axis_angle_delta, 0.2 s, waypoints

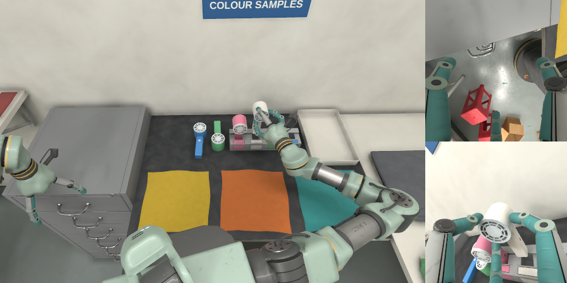R 571 -394 202, 100 9 -3, 2 -47 -88, 51, tips 0 -33 146, 29 17 146, -29 17 146. L 438 343 175, 0 0 -100, 0 -100 0, 142, tips 0 82 147, 71 -41 147, -71 -41 147. Base. Camera -44 -46 892, 61 -15 -78, -26 -96 -2

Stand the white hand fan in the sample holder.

right position: -1.2 0.2 -1.0; rotation: -0.73 -0.66 0.20 2.4; gripper: 3.7; thumb: 0.0 1.5 -0.5; index: -2.0 -1.2 -0.8; middle: 2.0 -1.1 -0.8
left position: 0.0 0.0 0.0
base: 0.0 0.0 0.0
